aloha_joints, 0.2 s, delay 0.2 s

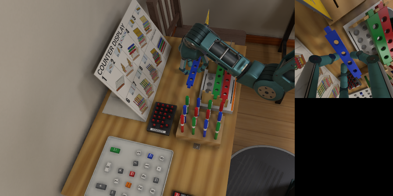R joints 0 15 97 -27 -83 -142, 505 -50 100, -3 -1 -100, -73 68 2, 29, tips 0 -21 150, 24 14 152, -18 10 151. Torso joints 709. Base. Camera 161 578 936, 40 -41 -82, -81 -58 -11
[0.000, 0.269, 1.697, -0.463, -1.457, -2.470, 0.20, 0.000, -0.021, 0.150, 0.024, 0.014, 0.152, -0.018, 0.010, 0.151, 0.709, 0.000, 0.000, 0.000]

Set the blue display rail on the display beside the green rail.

[0.043, 0.179, 2.007, -0.378, -1.686, -2.624, 0.10, 0.000, -0.016, 0.148, 0.010, 0.006, 0.146, -0.008, 0.005, 0.146, 0.709, 0.000, 0.000, 0.000]
